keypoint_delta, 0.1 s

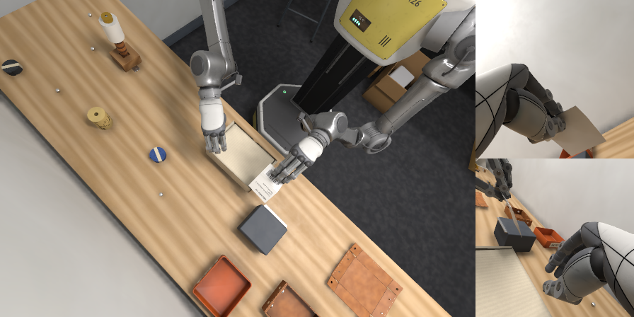R 39 680 242, 18 91 -37, -1 -37 -93, 12, tips 16 37 134, 25 64 136, 6 65 135, -11 66 132. L 203 625 139, -56 58 -59, 40 82 42, 0, tips 17 -42 134, 24 -53 135, 6 -56 135, -11 -49 130. Base. Camera 825, 13 95 28, 99 -14 0

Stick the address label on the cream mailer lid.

R500500500500501504500498496t500499500i500500500m500501500r500500500 L468504547501500499501500499t499488496i499507498m500504498r500500500 B500500500
